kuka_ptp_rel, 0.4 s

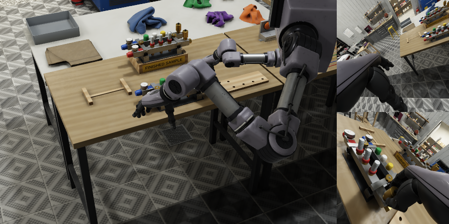R joints -24 15 115 -11 -62 46, 343 -385 112, 1 1 -100, 84 -55 0, 24, tips 15 27 124, 22 66 125, 5 67 125, -12 42 56, -28 40 51. L joints 23 63 119 80 -86 -3, 480 400 458, 0 0 -100, -82 57 0, 96, tips 15 12 123, 26 -105 124, 5 -106 125, -16 -106 122, -40 -102 103. Torso joints 704. Base. Camera 334 1490 1335, 8 -79 -61, -99 -10 -1

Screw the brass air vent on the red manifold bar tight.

R: PTP_REL {A1 11.83, A2 -10.54, A3 -9.66, A4 -18.94, A5 -23.75, A6 32.63}
R: GRIP(9.5)
L: PTP_REL {A1 -0.17, A2 0.23, A3 0.07, A4 0.13, A5 0.21, A6 0.04}
